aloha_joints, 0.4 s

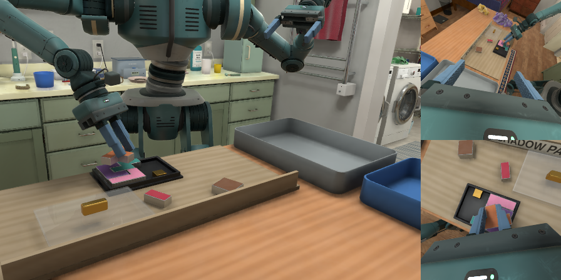R joints 95 52 -123 112 -105 29 11, 468 -147 84, 33 46 -83, 81 -58 0, 24. L joints -28 54 64 137 -63 81 -24, 298 294 329, 50 -69 -53, -80 -60 2, 110. Torso joints 434. Base. Camera 1179 -150 355, -91 25 -33, 25 97 5
[-0.481, 0.941, 1.109, 2.398, -1.097, 1.420, -0.420, 1.00, 1.663, 0.909, -2.140, 1.949, -1.830, 0.497, 0.197, 0.22, 0.434, 0.000, 0.000, 0.000]

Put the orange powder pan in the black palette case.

[-0.478, 0.947, 1.113, 2.395, -1.092, 1.421, -0.415, 1.00, 1.628, 0.859, -2.075, 1.842, -1.374, 0.555, -0.478, 0.16, 0.433, 0.000, 0.000, 0.000]
